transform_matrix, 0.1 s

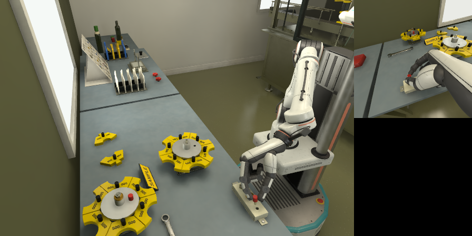R 535 467 69, 25 61 -75, 90 -44 -6, 0, tips 32 57 177, 32 89 178, 8 57 91, -14 54 83, -31 53 78. Camera 893 895 700, -19 -82 -55, -97 24 -3
matrix: 0.365 0.896 0.251 0.535 0.658 -0.439 0.612 0.467 0.659 -0.059 -0.750 0.069; gripper: 0.000; thumb: 0.032 0.057 0.177; index: 0.032 0.089 0.178; middle: 0.008 0.057 0.091; ring: -0.014 0.054 0.083; little: -0.031 0.053 0.078

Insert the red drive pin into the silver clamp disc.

matrix: 0.400 0.864 0.306 0.548 0.636 -0.502 0.586 0.432 0.660 -0.040 -0.750 0.094; thumb: 0.033 0.071 0.172; index: 0.031 0.078 0.175; ring: -0.014 0.053 0.084; little: -0.030 0.053 0.077
